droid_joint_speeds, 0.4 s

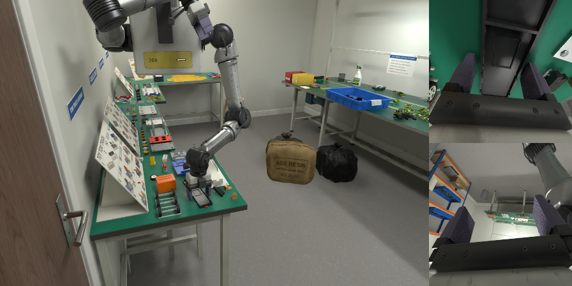R joints 103 -10 -64 122 89 -92 32, 207 166 647, 16 43 -89, -95 -16 -25, 94. L joints 6 15 -40 87 16 -82 60, 356 121 14, 0 0 -100, -38 93 0, 72. Torso joints 567. Base. Camera 1332 155 674, -92 3 -40, 4 100 -1

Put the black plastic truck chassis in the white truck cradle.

[0.00, 0.00, 0.00, 0.00, 0.00, 0.00, 0.00, 0.00, 0.00, 0.00, 0.00, 0.00, 0.00, 0.00, 0.00, 0.66, 0.000, 0.000, 0.000, 0.000]
